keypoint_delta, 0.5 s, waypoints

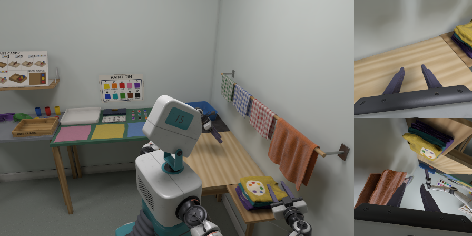R 475 761 869, 1 6 100, -94 34 -1, 51. L 326 886 1490, 65 76 -10, -6 -7 -100, 59. Base. Camera 1024, 1 44 90, 100 -2 0

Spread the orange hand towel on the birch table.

R514515482516482492520451506 L549511441494462448533474429 B500500500
